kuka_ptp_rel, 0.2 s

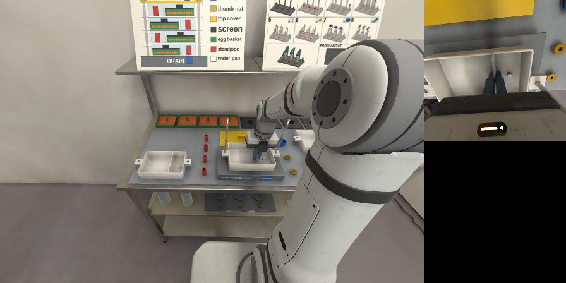R joints 3 7 122 0 51 -4, 452 -24 71, -1 0 -100, 1 -100 0, 4. Torso joints 386. Base. Head 1 43. Camera 6 152 572, 73 2 -68, 2 -100 0

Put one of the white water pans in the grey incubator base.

GRIP(19.8)
